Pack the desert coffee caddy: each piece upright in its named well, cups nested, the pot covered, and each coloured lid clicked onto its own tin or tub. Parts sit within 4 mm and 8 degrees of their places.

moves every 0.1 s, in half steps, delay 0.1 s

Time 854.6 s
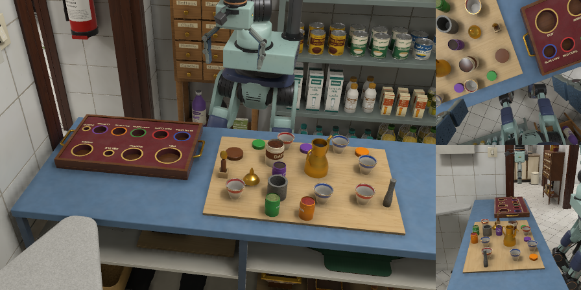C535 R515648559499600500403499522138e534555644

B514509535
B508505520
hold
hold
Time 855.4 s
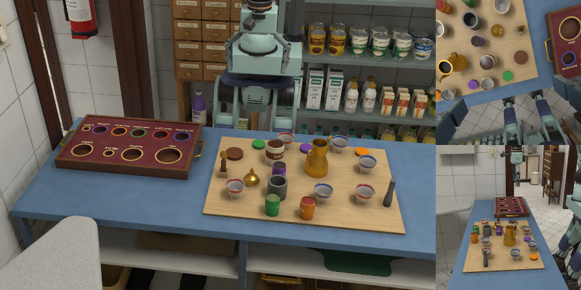C535 R528648552500600500401500514138e541555636

R483520482500514500460
R476530473498524501460
R473534470498532501460
R471538468498536501460
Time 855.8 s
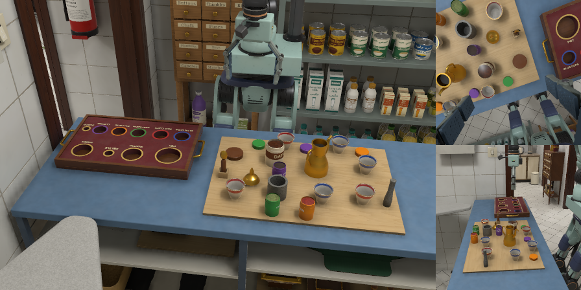C535 R524653548500600500404500526115e541557632

R470540467496536501460
R471538468496536501460
R471536470497536503460
R471540470499536502472
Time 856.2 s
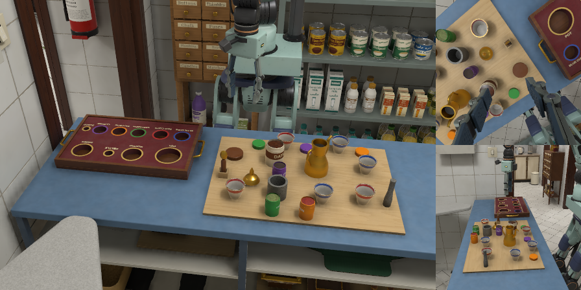C535 R518661541499600499414500552057e541561623

R475542469498536501500
R473542470496538501500
R474540472497536503500
R474542474499536502500
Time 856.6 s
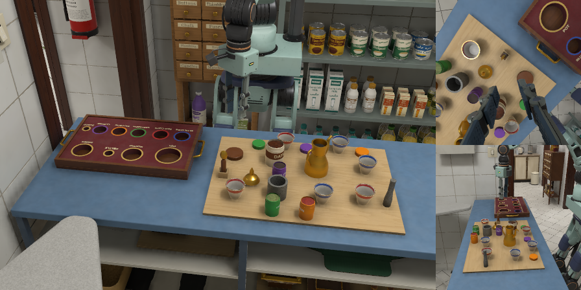C535 R512670534497600498432500574036e541566614

R476544473499536502500
R477546475497538503500
R479546477497536503500
R482548480499536502500
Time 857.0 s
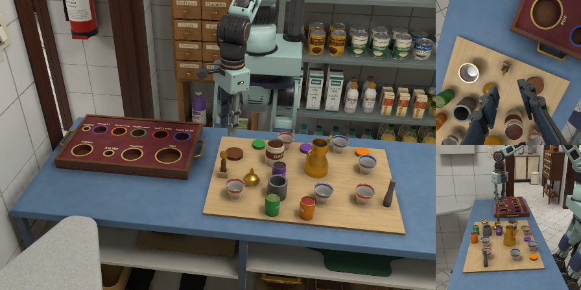C535 R507679529495600498452499588036e542572605

R485548483499534502500
R491542488499524502500
R497532495498514501500
R498518499
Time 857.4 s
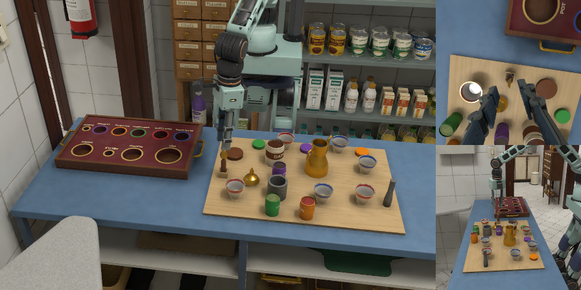C535 R504690525493600499475499597036e543579598

hold
hold
hold
R501516502
R499534504
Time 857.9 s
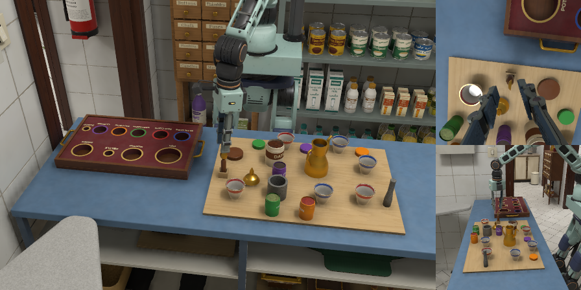C535 R504691525493600498476500597036e542580597

R499546504
R500546500
R500548500
R500546500
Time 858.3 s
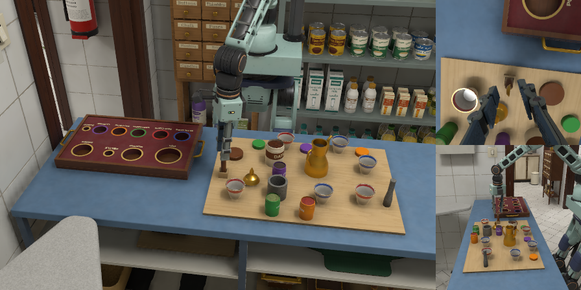C535 R504700526493600499476500597036e542583594

R500540500
R500532500
R500518500
hold
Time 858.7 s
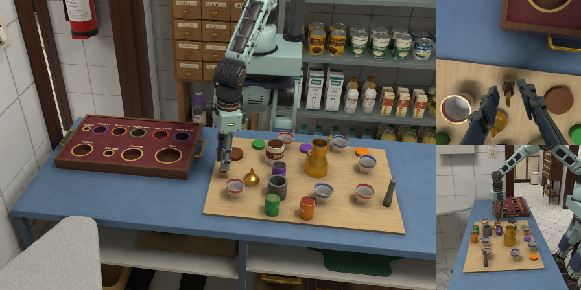C535 R504709526493600499476500597036e541587591

R500500500
R500500500500500500471
hold
hold
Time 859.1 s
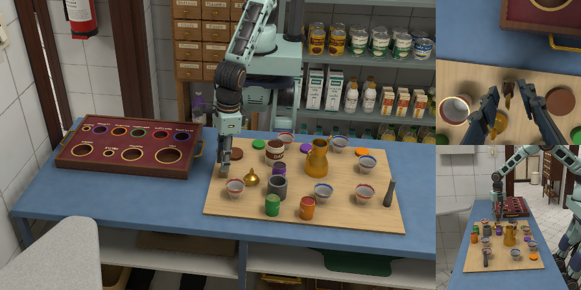C535 R504710526493600498476500597036e541587590

hold
hold
hold
R500496500
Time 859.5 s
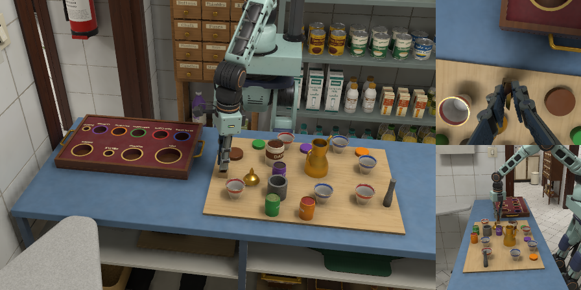C535 R504710526493600499476500597015e541587590

R500476500
R500454500
R495438503
R486436508
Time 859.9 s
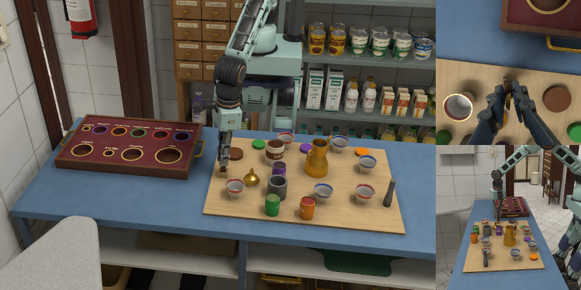C535 R504705526493600498476500597015e542585592

R456446522
R429460536
R412472544e465484516
R405480546
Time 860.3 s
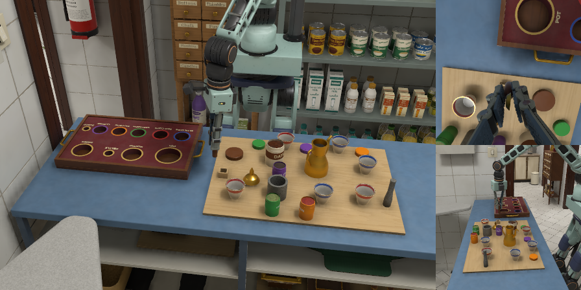C535 R497694529493600498476500597015e538579598

R405488548
R403492549
R401492549501500502500
R401494547
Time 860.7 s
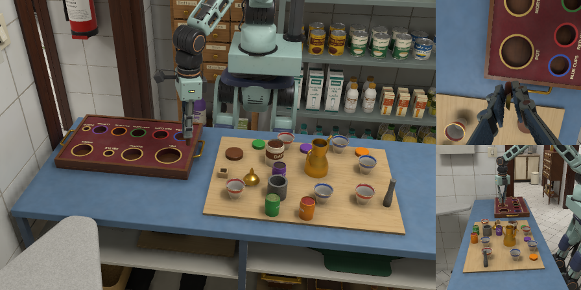C535 R474690540494600499476500597015e529577601

R403498547
R403500549
R405500548
R405502548
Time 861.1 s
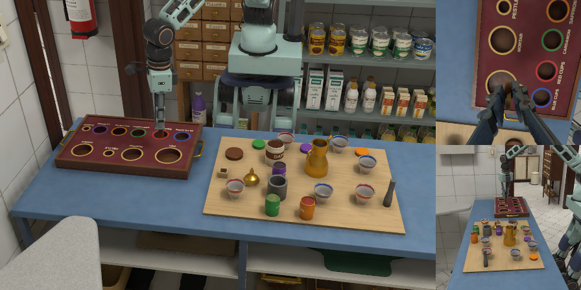C535 R453689550493600499476500597015e517578602

R403504547
R403506547
R403508549
R403508549
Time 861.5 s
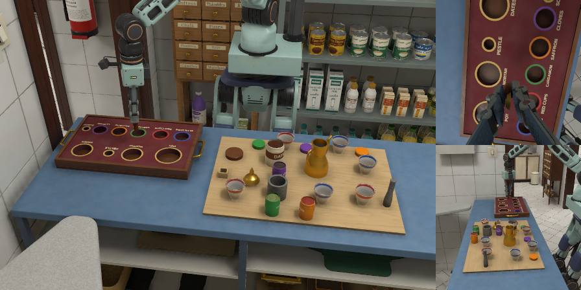C535 R432690561493600499476499597015e505582604

R403510549
R405514548
R405516548
R405520546
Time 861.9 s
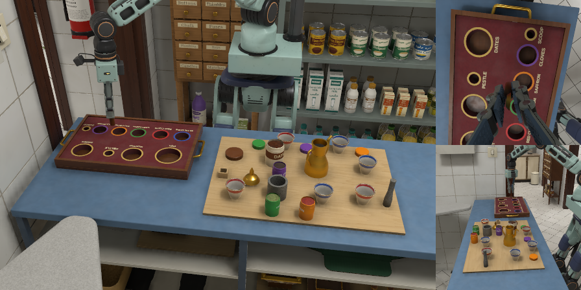C535 R411692571494600499476499597015e490589607

R409526545
R418532541
R441534528
R467532515
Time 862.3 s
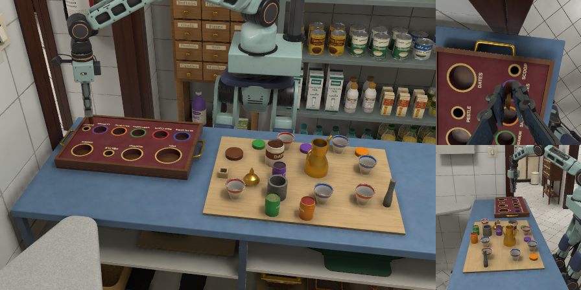C535 R392698580494600499476500597015e475602611

R487518506
R496506501
hold
hold
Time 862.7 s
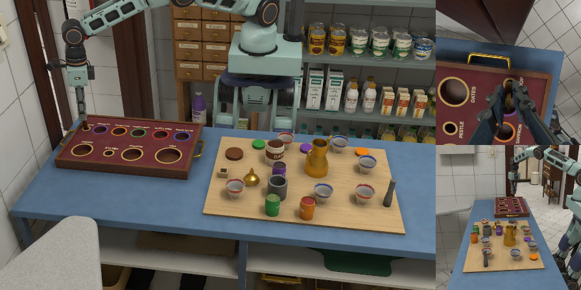C535 R387702582493600499476500597015e472607612

R501500502
R501504502
R501508502
R502512501
R501512502
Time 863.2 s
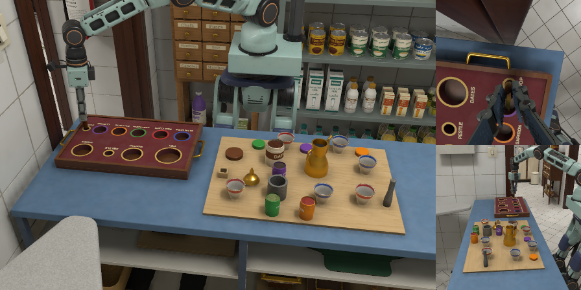C535 R387703583493600499476500597015e472607612

R500512500
R500512500
R500510500
R500510500
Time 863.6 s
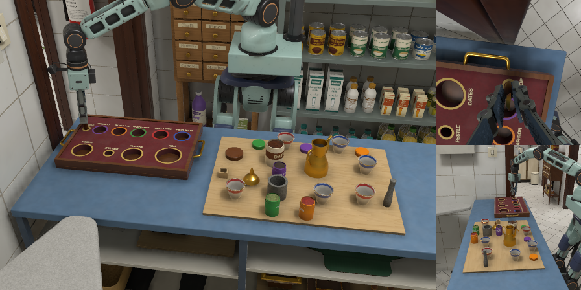C535 R388705583493600499476500597015e471608612

R500512500
R500512500
R500512500
R500512500
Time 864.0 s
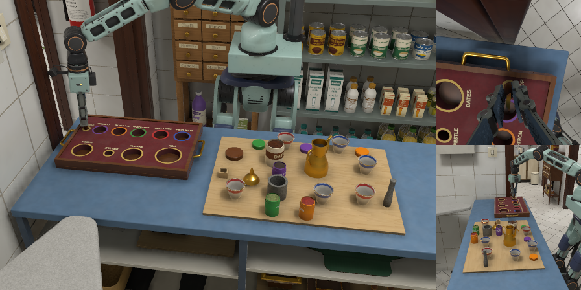C535 R388708583493600499476500597015e471609612

R500510500
R500500500
hold
hold
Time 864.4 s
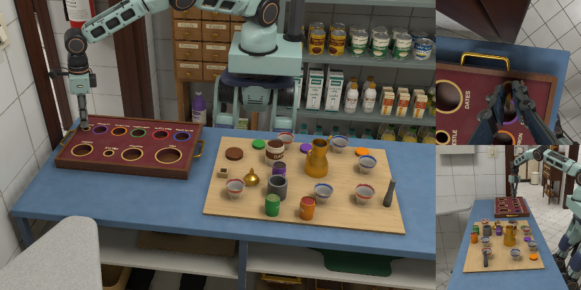C535 R388709583493600499476500597015e471610612

hold
hold
hold
R500500500500500500512
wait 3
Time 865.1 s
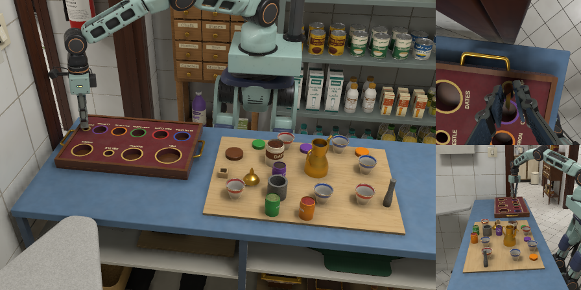C535 R388709583493600499476500597025e471610612

R500498500
R500480500
R501458502500500500540
R508430500500496500540
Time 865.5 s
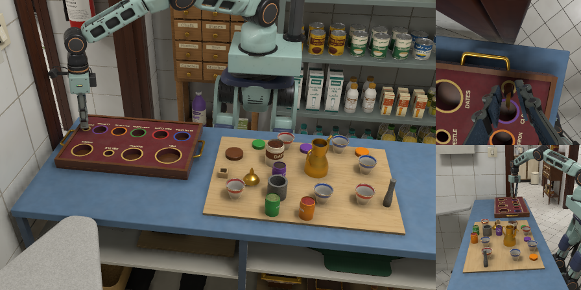C535 R387708583493600499476500597027e471609612

R517410495500490500540
R537408490502482499539
R556418485501478498500
R575432478501478498500
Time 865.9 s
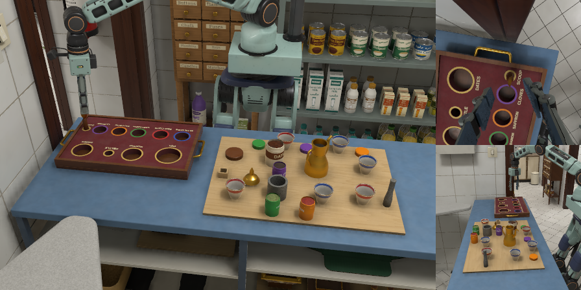C535 R391690582493600498469499595062e477598613

R587446477501476498500
R597464474501476498500
R600476473501476498500
R600486473501476498500
